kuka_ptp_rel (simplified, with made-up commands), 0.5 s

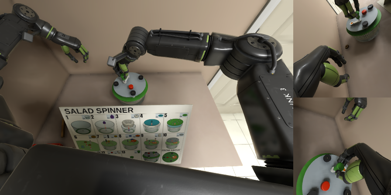R joints 96 0 -94 82 80 -53 29, 460 188 182, 0 0 -100, 51 86 0, 18, tips 16 29 124, 24 63 125, 6 61 125, -10 43 56, -22 42 51. L joints 87 62 -77 57 118 -86 -72, 521 436 195, 0 0 -100, -37 93 0, 27, tips 15 -26 125, 23 -68 125, 6 -68 126, -10 -41 66, -21 -39 59. Torso joints 404. Base. Head 9 56. Camera 94 14 561, 55 8 -83, 15 -99 0

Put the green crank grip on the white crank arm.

R: PTP_REL {A1 -1.21, A2 -0.10, A3 -0.79, A4 0.06, A5 -1.43, A6 0.87, A7 0.56}
R: GRIP(2.8)
L: GRIP(27.3)
